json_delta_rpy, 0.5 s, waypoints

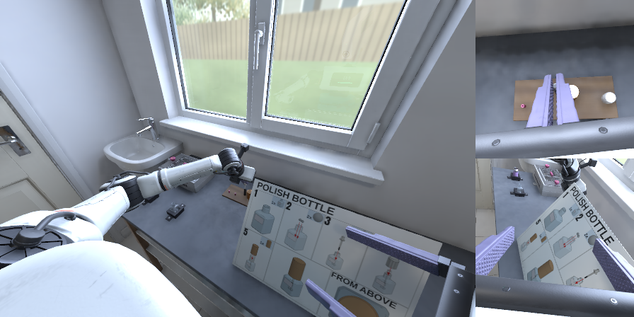R 364 -1 275, 29 85 -44, 96 -24 16, 128. L 603 371 100, 57 14 -81, 23 -97 0, 6. Base. Camera 140 55 590, 66 51 -55, 61 -79 0

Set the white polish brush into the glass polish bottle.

{"right": {"position": {"x": -0.1, "y": 0.0, "z": 0.0}}, "left": {"position": {"x": -60.4, "y": 42.9, "z": 60.2}, "rotation": {"roll": -0.3, "pitch": 1.7, "yaw": 10.3}, "grip": 0.00}}
